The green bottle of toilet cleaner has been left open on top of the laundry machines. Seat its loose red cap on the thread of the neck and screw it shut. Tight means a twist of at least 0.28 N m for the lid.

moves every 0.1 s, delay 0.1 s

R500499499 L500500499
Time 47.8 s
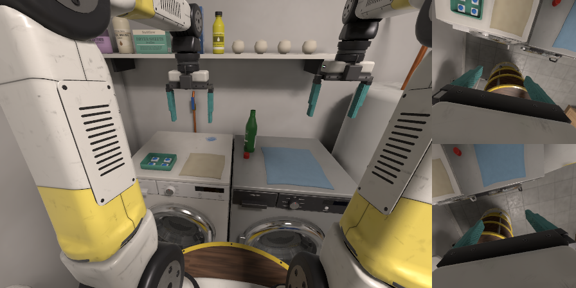C529 R587547378500600500599500488110e562489294 L479554387500600500599500488110e454487302

R500502504502500500500 L503502503
R500507511505499500500 L508506509501501500500
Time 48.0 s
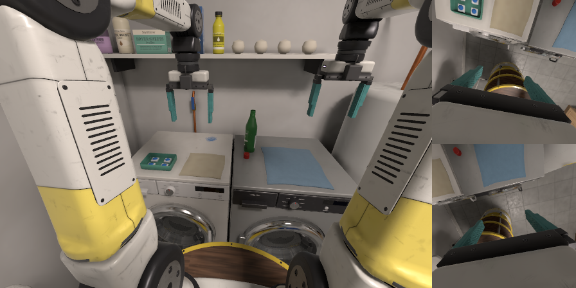C529 R587547378500600500599500488110e562489294 L479554387500600500599500488110e454487302

R500515521509498500500 L515513517503502500500
R501521532513497501500 L522520525504503499500
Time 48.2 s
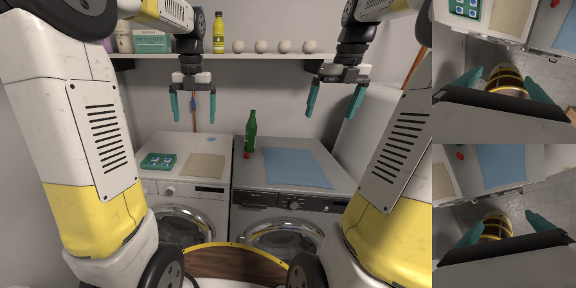C529 R587549382500600505599501489110e562489294 L481556390500600501599500487110e455487304

R501524538515497501500 L526524531504503499500
R501525540516497501500 L528525533504503499500
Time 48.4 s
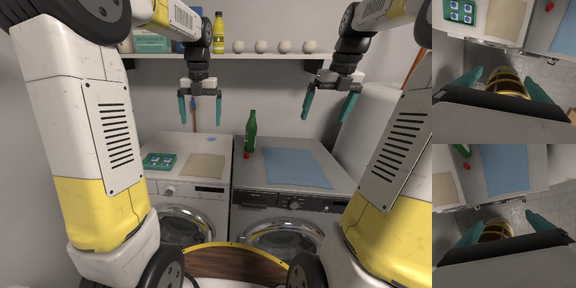C529 R587554390499599515600503491110e563489295 L487561396501600504599500484110e456488309

R501524540517497501500 L528524533505503499500
R501524540517497501500 L528524532505503499500
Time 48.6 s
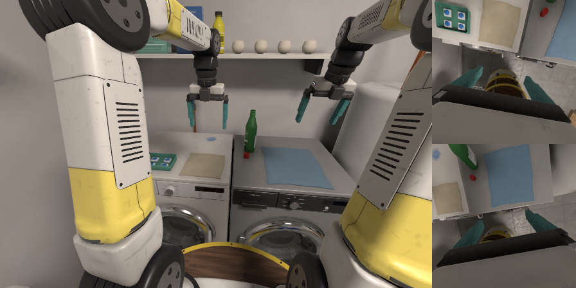C529 R587560399498596526600504494110e563489296 L493567404501600506598500482110e459490316

R501524540518497500500 L528524532505503499500
R502524541518497500500 L528525533505503499500
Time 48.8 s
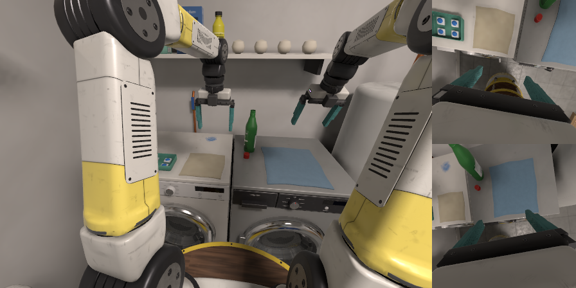C529 R588566408496592538600505497110e564490298 L500572411502600509598500480110e463492322

R501523540517497501500 L528524533505504499500
R501523540517496501500 L528524533505504499460
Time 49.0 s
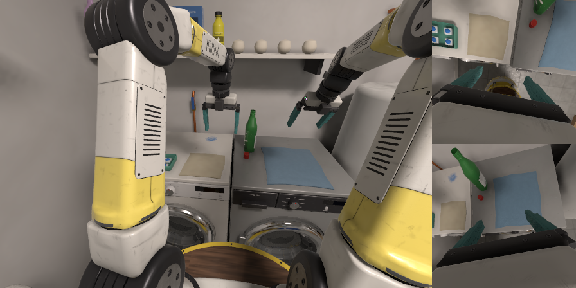C529 R588571418495587549600506500110e566491300 L506578419503599512597500477110e466495329

R500523540517496501500 L527524533505503498460
R500523540517497501500 L527524533505503498460
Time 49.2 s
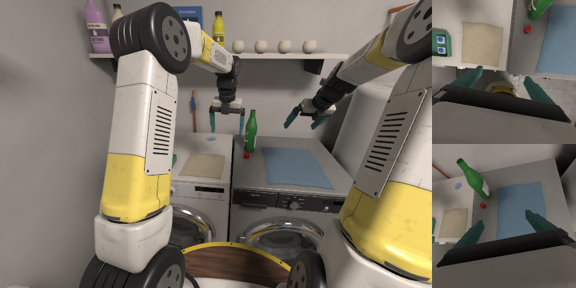C529 R588577427493580559600506504110e568493304 L512583426504599515597500474110e470499336

R501523540517497500500 L527525532505503499500
R501524539517497500500 L527525532505503499500
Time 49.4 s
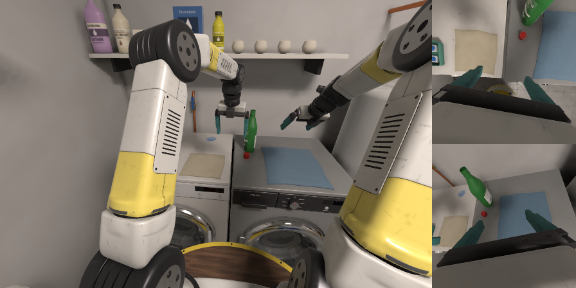C529 R588582436491572569600506507110e573496309 L519589433505598518596500472102e474504342

R500524538517497501500 L526526532505503498473
R500523538517497501500 L525528532505504498500
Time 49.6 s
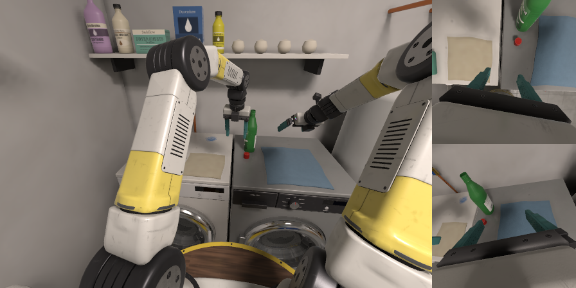C529 R589588445489564576599505510110e582502314 L525595440506598521595500470070e479509348

R500520539518497501500 L523530531505504498500
R499518540518497501500 L521532530505503498500
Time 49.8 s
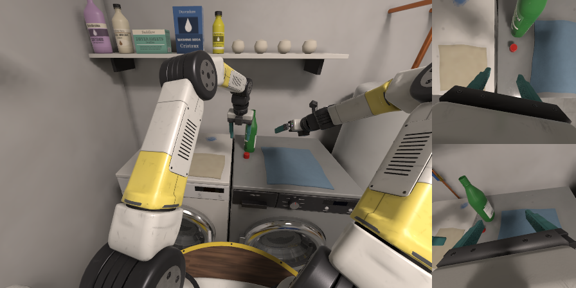C529 R588594453487554583599504513110e596513317 L531602448508597524594500467070e483515354

R498516540518497501500 L519534529505503498500
R496516540518497501500 L517535528504503498500
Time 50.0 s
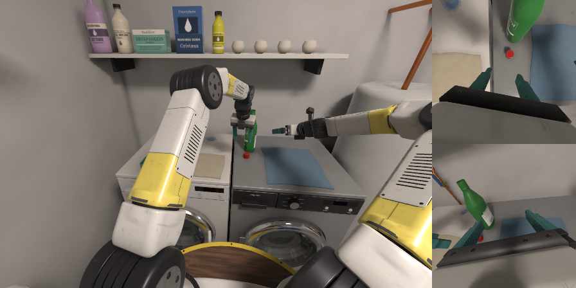C529 R588598462484543589599503516110e611530320 L535609454510596527594500465064e486522359

R495515538517497501500 L514535526504503498500
R494514535515497501500 L511534523504503499500
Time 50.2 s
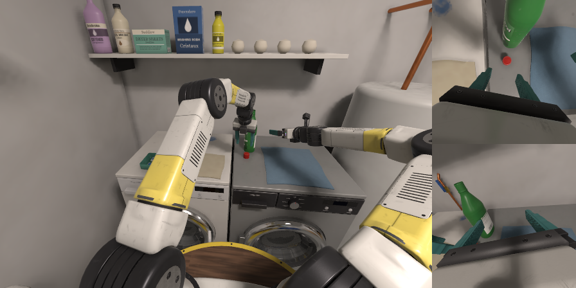C529 R587602471482532593598501519110e620550324 L539618460512595529593500463064e489530364

R494511527511498501500 L507527517503502499500
R496508517 L503517510
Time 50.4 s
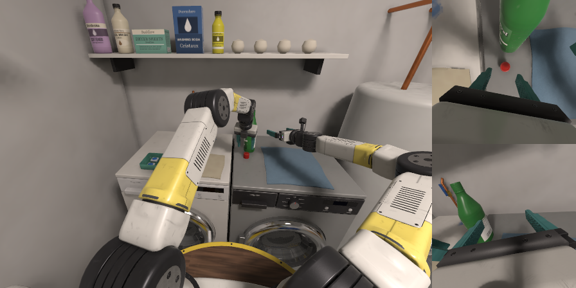C529 R586605479480523595598500521110e622568329 L542625465513594530592500461064e492538367

R497503508 L500508504
R498501502
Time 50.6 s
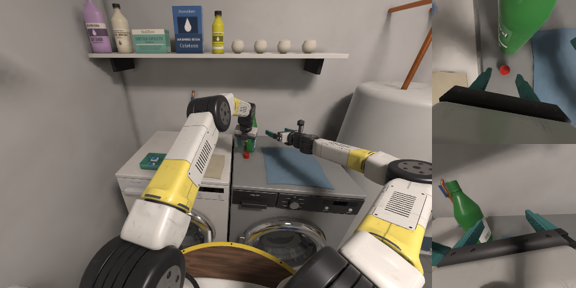C529 R586607482479520596598500521110e621575332 L542628467513594531592500461064e493542369

hold
hold
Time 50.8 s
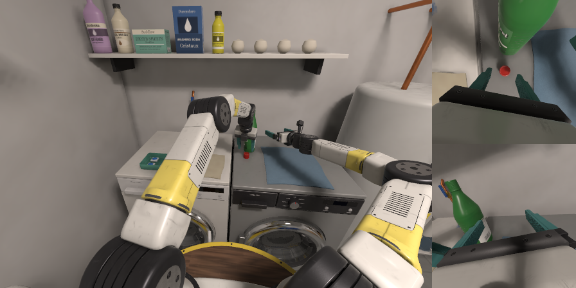C529 R586607482479520596598500521110e621577332 L543629467513594531592500461064e493543370

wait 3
R498498498 L498499498
R498497498 L498498497
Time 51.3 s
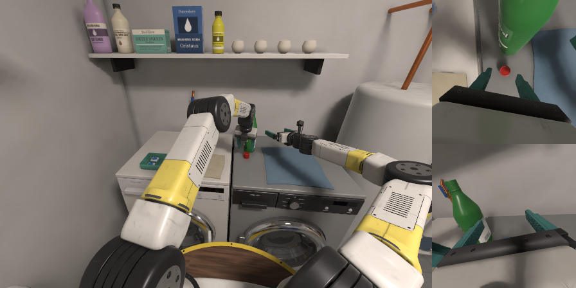C529 R586607482479520596598500521110e621577332 L542629467513594531592500461064e493543370

hold
hold
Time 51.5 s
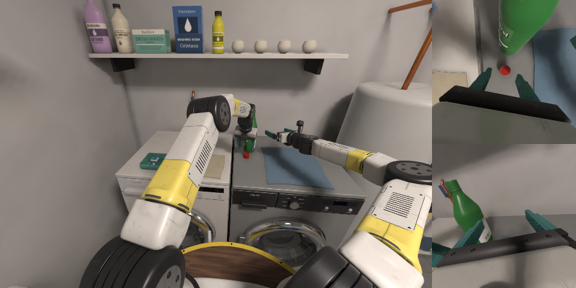C529 R586607482479520596598500521110e621577332 L542629467513594531592500461064e493542369

L499501500
L501509502
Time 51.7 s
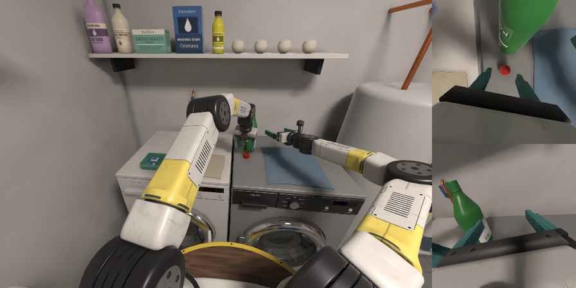C529 R586607482479520596598500521110e621576332 L542628467513594531592500461064e493542369

L503519504
L505526505
